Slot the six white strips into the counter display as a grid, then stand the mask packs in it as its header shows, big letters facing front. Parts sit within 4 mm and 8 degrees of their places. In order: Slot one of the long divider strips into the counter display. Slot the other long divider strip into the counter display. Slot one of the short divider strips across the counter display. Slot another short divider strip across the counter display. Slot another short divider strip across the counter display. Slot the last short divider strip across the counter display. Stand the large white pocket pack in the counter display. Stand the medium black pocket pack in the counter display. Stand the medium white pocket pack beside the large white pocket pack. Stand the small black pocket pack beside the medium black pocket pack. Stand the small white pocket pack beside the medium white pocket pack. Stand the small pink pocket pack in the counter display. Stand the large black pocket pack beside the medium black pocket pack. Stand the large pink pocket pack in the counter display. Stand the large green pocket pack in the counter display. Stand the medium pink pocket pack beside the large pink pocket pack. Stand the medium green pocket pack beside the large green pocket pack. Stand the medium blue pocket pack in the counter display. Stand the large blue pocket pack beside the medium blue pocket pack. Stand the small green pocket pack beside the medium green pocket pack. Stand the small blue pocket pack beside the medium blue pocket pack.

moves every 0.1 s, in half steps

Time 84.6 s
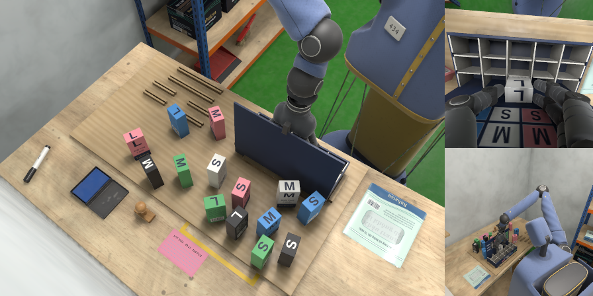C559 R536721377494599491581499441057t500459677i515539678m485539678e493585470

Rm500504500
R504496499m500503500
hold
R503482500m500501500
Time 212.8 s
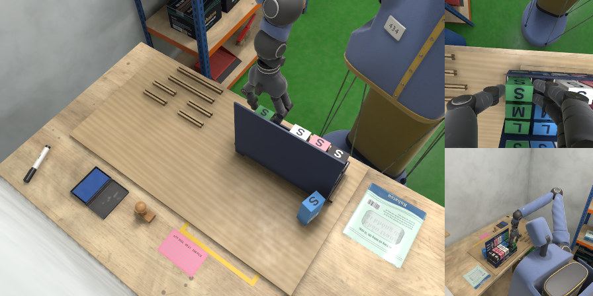C559 R523720411501600499581499441052t500463677i515537678m485538678e484592505

Rt500496500i500504500m500504500
hold
Rt500497500m500501500
hold
hold
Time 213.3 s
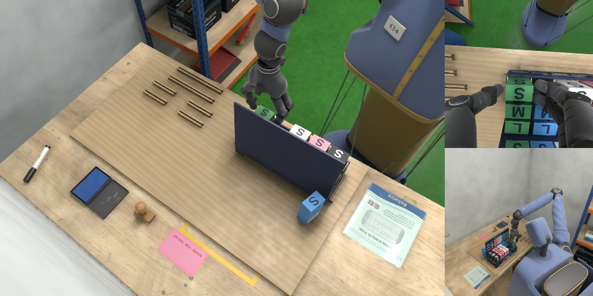C559 R523720411501600499581499441060t500458677i515541678m485541678e484592505

R504492499t500499500
R503472498501492502500
R505450496501482502500t500504500i500495500m500496500e517472515
R509420488500464500500t500505500m500495500e529456521
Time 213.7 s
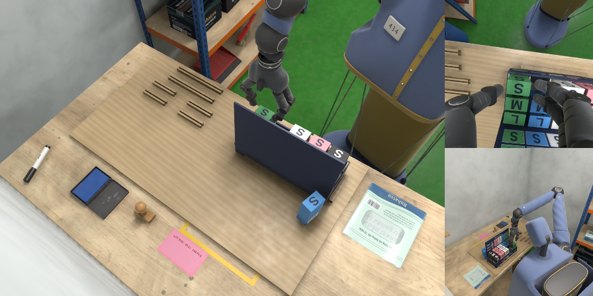C559 R523713411500600500586500449057t500460677i515539678m485539678e486588506

R511396481500448500500t500505500i500494500m500495500e537446519
R515396473500438500500t500504500i500496500m500495500e541446507
R517406467501434502500t500503499i500497499m500498499e539450492
R518418458501434502500t500502500i500498500m500498500e537454479
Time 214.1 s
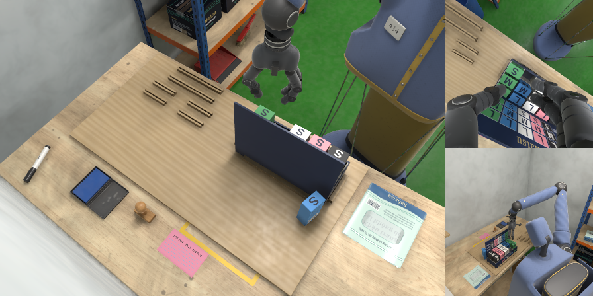C559 R526691404500600500600500495047t500464676i515534678m485534678e495576507

R522428453502434499500t500503500i500497500m500498500e535456470
R524438449502434499500t500501500i500499500m500499500e535460463
R526446445500434500500e534464459
R528454441498434501500t500499500i500501500e534470453
